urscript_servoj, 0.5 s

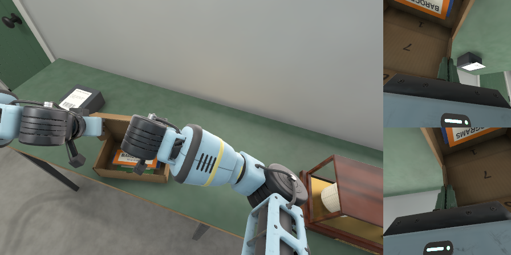R joints 68 32 -63 124 32 -108 79, 464 -143 1036, 59 -9 -80, 17 99 1, 2. L joints 105 25 -102 116 52 -80 97, 483 65 1035, 59 -1 -81, 0 100 -2, 2. Torso joints 505. Base. Camera 148 -194 1500, 59 -5 -80, 0 -100 6
servoj([1.1918, 0.5610, -1.0993, 2.1697, 0.5652, -1.8769, 1.3749]) # right
rq_move(250) # right
servoj([1.8244, 0.4449, -1.7842, 2.0160, 0.9013, -1.3995, 1.6941]) # left
rq_move(250) # left
set_torso([0.505])
set_base([0.000, 0.000, 0.0000])

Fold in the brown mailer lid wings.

servoj([1.0951, 0.6081, -1.3898, 2.3449, 0.0028, -1.8405, 1.5491]) # right
rq_move(255) # right
servoj([1.7274, 0.3889, -1.9869, 2.2079, 0.3445, -1.6190, 2.0493]) # left
rq_move(255) # left
